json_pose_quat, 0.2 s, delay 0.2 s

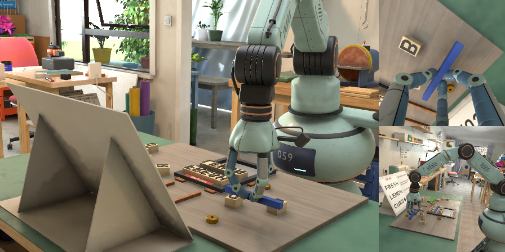R 552 211 72, 1 1 -100, 100 2 1, 13, tips 0 -17 146, 11 7 145, -11 7 145. Base. Camera 1264 735 412, -69 -68 -23, -70 71 2
{"arm": {"position": [0.552, 0.211, 0.072], "rotation": [0.001, 0.701, 0.713, 0.004], "gripper": 0.013, "thumb": [0.000, -0.017, 0.146], "index": [0.011, 0.007, 0.145], "middle": [-0.011, 0.007, 0.145]}, "base": [0.000, 0.000, 0.000]}

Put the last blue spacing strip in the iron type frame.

{"arm": {"position": [0.473, 0.135, 0.080], "rotation": [-0.001, 0.705, 0.709, -0.001], "gripper": 0.000, "thumb": [0.000, -0.012, 0.144], "index": [0.011, 0.004, 0.145], "middle": [-0.012, 0.004, 0.145]}}
